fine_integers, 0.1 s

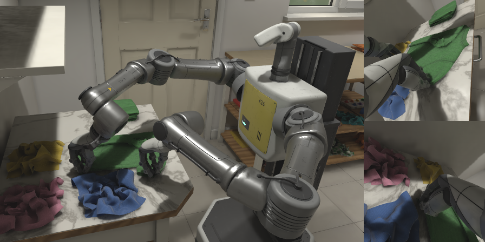R 753 50 821, 0 0 -100, 74 -67 0, 0, tips 18 46 131, 24 61 134, 7 63 134, -11 60 131. L 539 115 826, 0 0 -100, -70 72 0, 0, tips 17 -43 136, 25 -56 136, 6 -55 135, -11 -51 132. Base. Camera 742 901 1457, -30 -82 -49, -95 31 5
75299,5011,82051,-28688,-12736,53,0,1807,4609,13127,2419,6115,13415,661,6252,13401,-1116,5986,13124,53878,11531,82650,-11797,29088,-49,0,1717,-4315,13577,2512,-5619,13631,629,-5537,13540,-1147,-5104,13178,0,0,0

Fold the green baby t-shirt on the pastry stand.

75714,4426,82810,-28691,-12728,35,0,1808,5416,12829,2337,5523,13209,652,6030,13307,-1120,6055,13122,53670,10730,83903,-11666,29153,-54,0,2018,-6632,12688,2199,-4271,13141,593,-4952,13248,-1147,-5097,13178,-2,4,-5
